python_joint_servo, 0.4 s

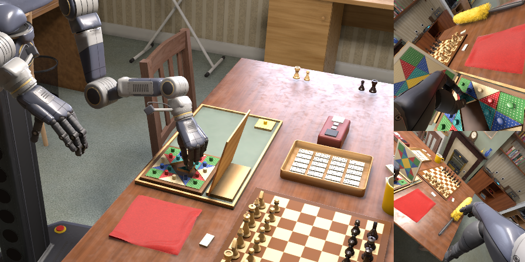R joints 96 67 -38 111 81 -108 -1, 324 -449 362, 0 0 -100, 100 0 0, 96, tips 15 -12 123, 21 106 124, 4 106 125, -13 107 122, -28 104 102. L joints -33 25 15 81 10 -72 -28, 513 -26 64, 0 0 -100, -71 70 0, 1, tips 15 -34 125, 16 -57 127, 6 -45 65, -10 -42 58, -22 -41 53. Torso joints 585. Base. Camera 873 -1413 1024, -20 84 -51, 97 25 2
right.servo_j([1.683, 1.168, -0.670, 1.943, 1.411, -1.877, -0.018])
right.gripper.move(0.096)
right.move_thumb(0.015, -0.012, 0.123)
right.move_index(0.021, 0.106, 0.124)
right.move_middle(0.004, 0.106, 0.125)
right.move_ring(-0.013, 0.107, 0.122)
right.move_little(-0.028, 0.104, 0.102)
left.servo_j([-0.571, 0.430, 0.268, 1.418, 0.183, -1.253, -0.488])
left.gripper.move(0.001)
left.move_thumb(0.015, -0.034, 0.125)
left.move_index(0.016, -0.057, 0.127)
left.move_middle(0.006, -0.045, 0.065)
left.move_ring(-0.010, -0.042, 0.058)
left.move_little(-0.022, -0.041, 0.053)
torso.move(0.585)
base.move(0.000, 0.000, 0.000)

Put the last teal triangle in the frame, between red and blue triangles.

left.servo_j([-0.571, 0.417, 0.268, 1.396, 0.190, -1.217, -0.496])
left.gripper.move(0.000)
left.move_thumb(0.017, -0.043, 0.123)
left.move_index(0.017, -0.048, 0.124)
left.move_little(-0.021, -0.041, 0.053)
